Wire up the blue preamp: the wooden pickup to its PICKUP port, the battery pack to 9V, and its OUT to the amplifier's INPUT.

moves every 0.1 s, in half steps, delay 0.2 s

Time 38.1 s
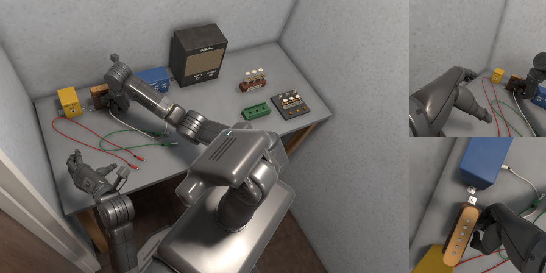C557 R440752431433574492571566523009t517529606i517565608m507543573r490541564l478539556e521720395 L445722359499561580596523484096t515512623i521394624m504394625r487393622l472396602e485750257

R552456463534518499500m500500501r500500501e541532492
R561470476546520494500
R569484489551518489500l500500501e559514518
R571494501551512487500e573480561
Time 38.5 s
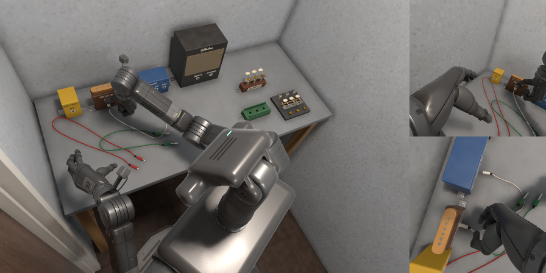C557 R448743426432573508572564525009t517530606i518564608m506544574r490540566l479539559e528726394 L446722359499561580596523484096t515512623i521394624m504394625r487393622l472396602e485750257

R579508518548502480500e585462579
R589522535543492472500e585468561
R589530549532482466500e580494528
R584534557521478461500e576508508
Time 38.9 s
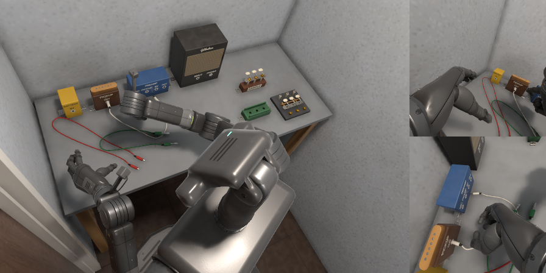C557 R463741427441570539580546539009t517530606i518564608m506543574r490540566l478539560e542724403 L446722359499561580596523484096t515512623i521394624m504394625r487393622l472396602e485750257

R572536559511478458500e564500508
R560534555505480461500e551486517
R546528544502484467500
R534522532501490474500
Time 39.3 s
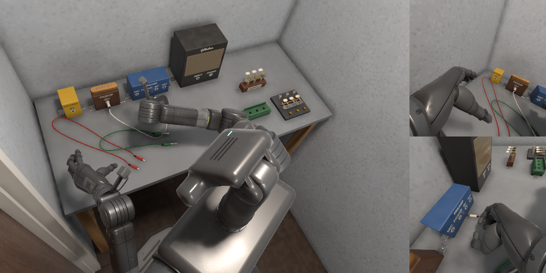C557 R481749438454577544581517556009t517530606i518564608m506543574r490540566l478539560e557724407 L446722359499561580596523484096t515512623i521394624m504394625r487393622l472396602e485750257

R519510520500494484500
R507504509
R502500502500498498500
R500500500500500498500
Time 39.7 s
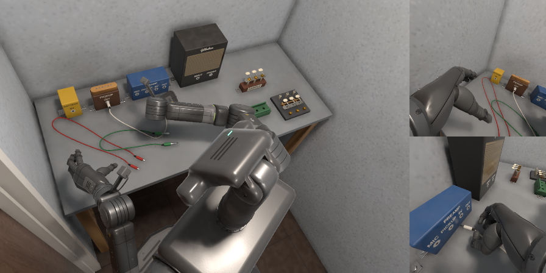C557 R489754446465584541578502562009t517530606i518564608m506543574r490540566l478539560e563721410 L446722359499561580596523484096t515512623i521394624m504394625r487393622l472396602e485750258

hold
hold
hold
hold
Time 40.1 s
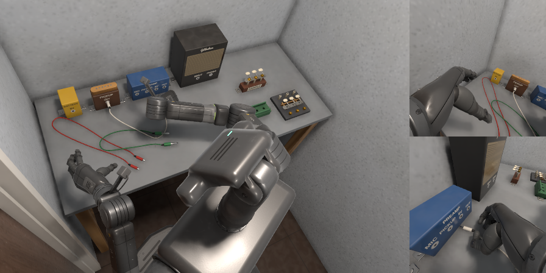C557 R489754446466585541578501563009t517530606i518564608m506543574r490540566l478539560e563721410 L446722359499561580596523484096t515512623i521394624m504394625r487393622l472396602e485750258

hold
R499496496
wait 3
R497504504495500495500
R493508509489500489500
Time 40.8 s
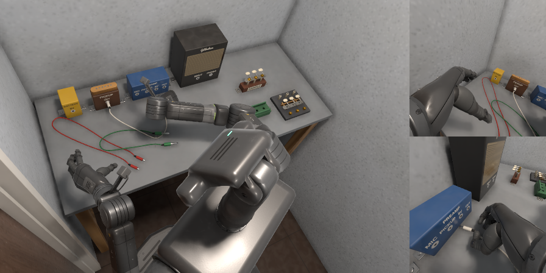C557 R489754446466585541578501563009t517530606i518564608m506543574r490540566l478539560e563721410 L446722359499561580596523484096t515512623i521394624m504394625r487393622l472396602e485750258

R488512514482500484500
R486516516480498483500
R486520516481498482500
R488522514484500486500
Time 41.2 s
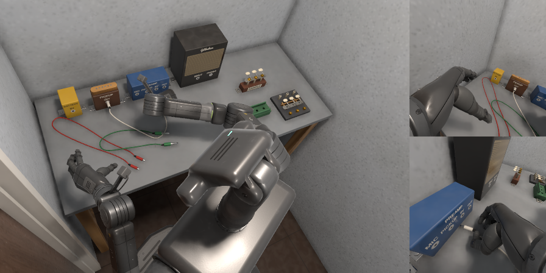C557 R488756447471589535578501563009t517530606i518564608m506543574r490540566l478539560e560720410 L446722359499561580596523484096t515512623i521394624m504394625r487393622l472396602e485750258

R491520509491500491500
R496518503
R498512500
R500506498t500503500i500497500
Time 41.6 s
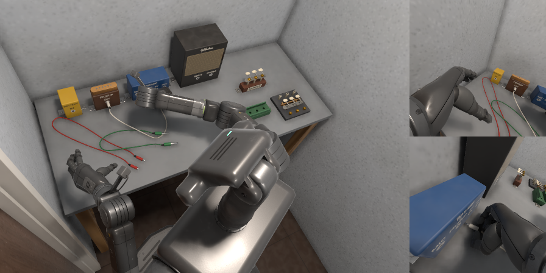C557 R486761450480595524578500563009t517530606i518564608m506543574r490540566l478539560e553719410 L446722359499561580596523484096t515512623i521394624m504394625r487393622l472396602e485750258

R500502498t500505500i500495500
hold
Ri501495500
Ri501495500
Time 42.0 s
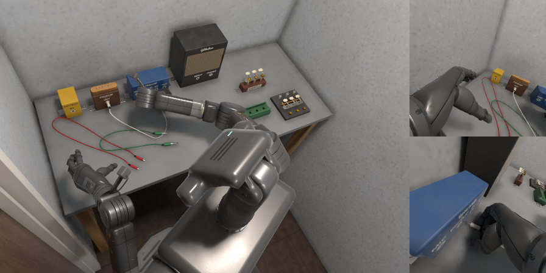C557 R486762450480595524577500563006t517532606i518562608m506543574r490540566l478539560e553720410 L446722359499561580596523484096t515512623i521394624m504394625r487393622l472396602e485750258

Rt500502500i501495500
Rt500498500i499500500
Rt501504498i501495497m500500498r500500499l500500499
Rt501510495i502490494m500500497r500500497l501500497
